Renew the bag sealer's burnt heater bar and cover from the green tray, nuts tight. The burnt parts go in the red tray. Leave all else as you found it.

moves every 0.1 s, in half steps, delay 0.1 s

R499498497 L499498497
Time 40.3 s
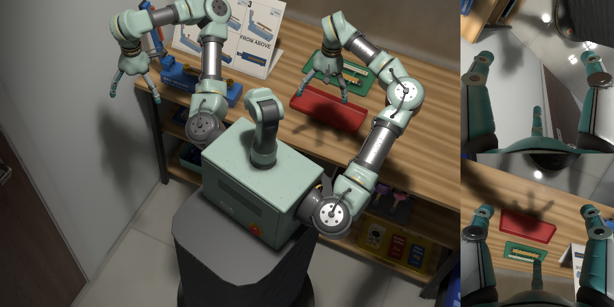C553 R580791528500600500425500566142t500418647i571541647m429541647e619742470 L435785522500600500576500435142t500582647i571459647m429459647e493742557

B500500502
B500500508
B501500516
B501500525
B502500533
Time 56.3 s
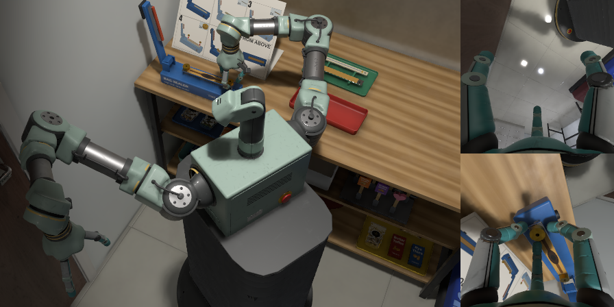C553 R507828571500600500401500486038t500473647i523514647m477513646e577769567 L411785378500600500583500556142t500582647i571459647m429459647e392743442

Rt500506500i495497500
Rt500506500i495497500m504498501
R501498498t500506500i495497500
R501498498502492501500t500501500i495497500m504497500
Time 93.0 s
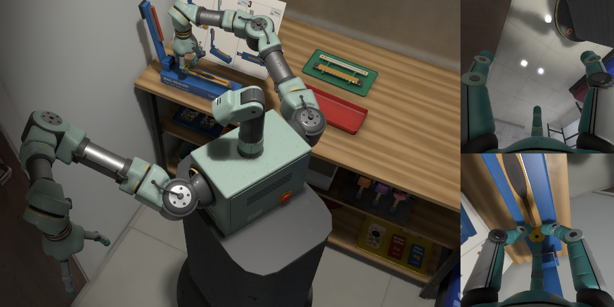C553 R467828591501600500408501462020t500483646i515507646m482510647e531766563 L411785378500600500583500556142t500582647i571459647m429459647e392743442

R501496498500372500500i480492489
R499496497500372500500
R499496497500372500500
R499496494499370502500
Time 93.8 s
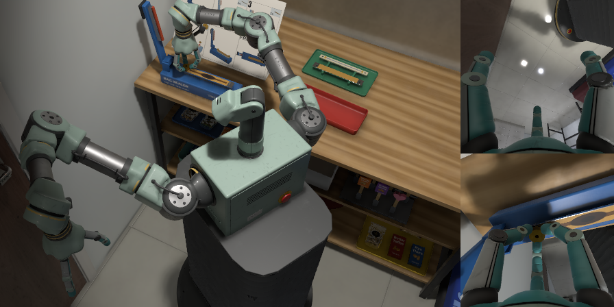C553 R467828592500600501540500408020t500483646i515507646m482510646e531763562 L411785378500600500583500556142t500582647i571459647m429459647e392742442

R500496493500372500500
R501496491498372499500i479494489
R501496491500370500500
R501496491498378499500
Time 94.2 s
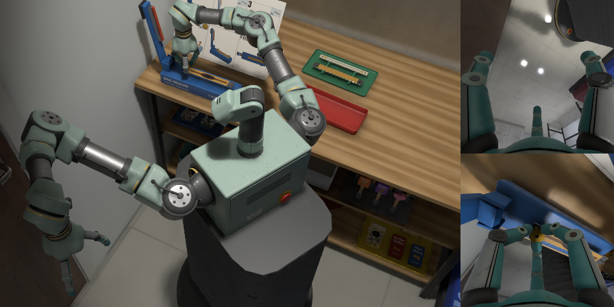C553 R466828592500600501593500463020t500483647i515507646m482510646e531762562 L411785378500600500583500556142t500582647i571459647m429459647e392742442

R504496490497414501500
hold
hold
R505496491500498500500
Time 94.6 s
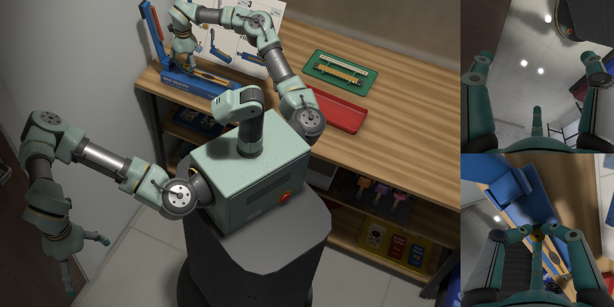C553 R466828592500600501599500510020t500483646i515507646m483510646e531761562 L411785378500600500583500556142t500582647i571459647m429459647e392742442

hold
hold
R505496491498504499500t500512494i484494492m515490492
R505496491498506499500t500504498i494499498m505497498
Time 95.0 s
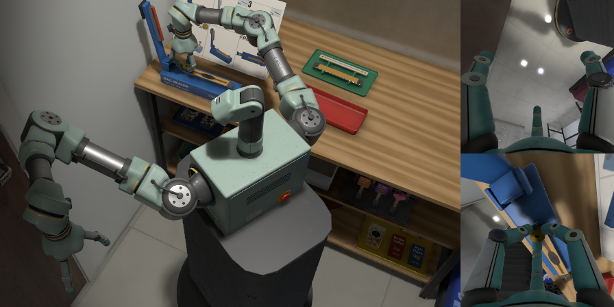C553 R466828592500600501599500511020t500483646i515507646m483510646e531761562 L411785378500600500583500556142t500582647i571459647m429459647e392742442

Rt500499500i500501500m499500500
R504496493499510502500t500498500i501502500m498501500
R504496493499546502500t500498500i502502500m497502500
R503498495499588502500t500497499i502502499m496503500
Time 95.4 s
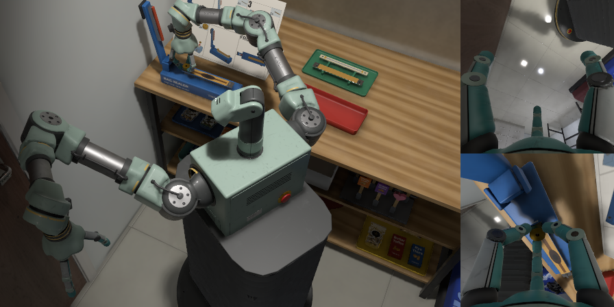C553 R466828591500600501600500507025t500479647i519508647m481510647e531761562 L411785378500600500583500556142t500582647i571459647m429459647e392742442

R504500498498618499500t500493499i504505499m496503500
R503500499498626499500t500494500i504506499
R503498499500628500500i503504500
R501496498500628500500t500499500
